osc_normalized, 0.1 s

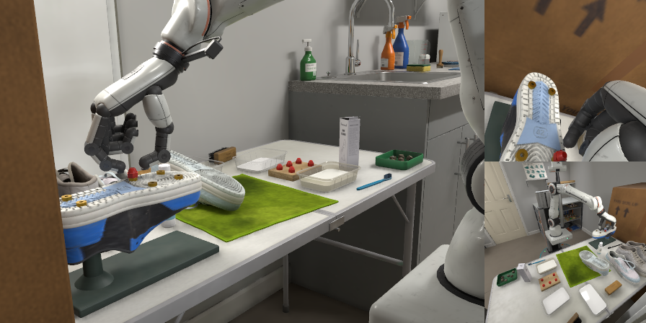R 554 324 864, 2 1 -100, 41 91 2, 9, tips 24 45 154, 25 88 156, 9 62 105, -14 57 94, -30 56 84. Base. Camera -112 767 1072, 66 -71 -24, -74 -67 -3

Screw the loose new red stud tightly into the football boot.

[0.000, 0.001, -0.005, 0.002, -0.002, 0.229, 0.86, 0.000, 0.000, 0.000, 0.000, 0.000, 0.000, 0.000, 0.000, 0.000, 0.000, 0.000, 0.000, 0.000, 0.000, 0.000, 0.000, 0.000, 0.000]
